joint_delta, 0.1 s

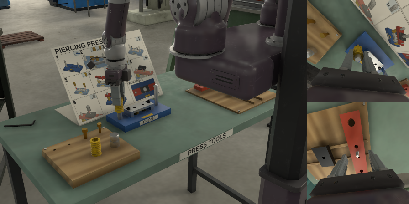R joints 29 64 25 67 1 24 64, 451 -406 43, 0 0 -100, 100 -7 0, 64. L joints -9 51 34 73 1 22 -141, 470 125 76, -1 0 -100, 52 -85 0, 30. Torso joints 885. Base. Camera -466 813 594, 67 -61 -42, -68 -73 -2

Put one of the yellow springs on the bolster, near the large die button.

L499543501471500483501471 B500500500
